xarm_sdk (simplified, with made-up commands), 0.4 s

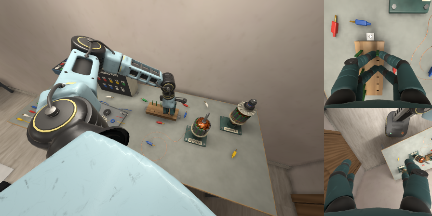R 273 -388 589, 0 0 -100, 0 100 0, 112, tips 19 -66 131, 19 66 131, -19 66 131, -19 -66 131. L 432 278 65, 5 -11 -99, -91 -42 0, 2, tips 19 8 131, 19 -10 132, -19 -6 130, -19 6 130. Base. Head 42 54. Camera 106 49 648, 43 39 -81, 67 -74 0
right.set_servo_cartesian([272.7, -387.6, 589.4, 179.9, -0.1, -179.9])
right.set_gripper_position(850)
right.move_thumb(18.6, -65.8, 131.2)
right.move_index(18.6, 65.7, 131.2)
right.move_middle(-18.6, 65.7, 131.2)
right.move_ring(-18.6, -65.7, 131.2)
left.set_servo_cartesian([432.4, 278.0, 65.3, -180.0, -6.8, -65.3])
left.set_gripper_position(14)
left.move_thumb(18.6, 7.6, 131.2)
left.move_index(18.6, -10.4, 132.0)
left.move_middle(-18.6, -5.5, 130.3)
left.move_ring(-18.6, 6.1, 129.9)
base.move(0.0, 0.0, 0.0)
head.move(42.1, 54.0)

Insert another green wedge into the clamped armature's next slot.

right.set_servo_cartesian([272.6, -387.5, 589.5, 179.9, -0.1, -179.9])
left.set_servo_cartesian([433.0, 274.8, 91.1, -180.0, -6.8, -66.4])
left.set_gripper_position(0)
left.move_thumb(18.6, -1.5, 127.4)
left.move_index(18.6, 4.1, 125.6)
left.move_middle(-18.6, 4.3, 125.7)
left.move_ring(-18.6, -2.7, 125.4)
base.move(-0.1, -0.1, 0.0)
head.move(42.0, 54.0)
